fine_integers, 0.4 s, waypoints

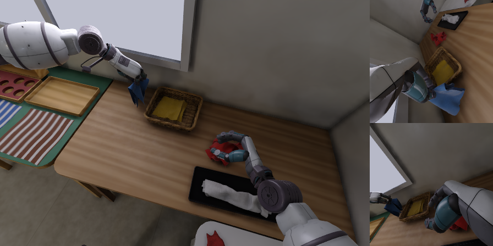R 676 -218 200, 3 86 -52, 100 -3 0, 37, tips 21 29 153, 30 87 154, 6 86 154. L 810 247 183, 37 9 -92, -21 98 1, 0, tips 20 -44 154, 30 -62 154, 6 -60 154. Base. Camera 319 -219 777, 54 22 -81, 46 -88 7
67579,-21752,19988,-16254,-15754,-9162,3714,2148,2926,15279,2987,8710,15411,554,8648,15434,80992,24707,18323,-2915,27342,703,0,1968,-4435,15389,2953,-6179,15447,562,-6044,15370,0,0,0

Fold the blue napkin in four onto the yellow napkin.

67578,-21751,19992,-16251,-15753,-9165,3732,2159,2902,15282,2984,8716,15408,557,8654,15430,81286,23305,16359,-2946,27668,652,0,2262,-6334,14792,2897,-5239,15072,608,-5660,15162,8,-2,1
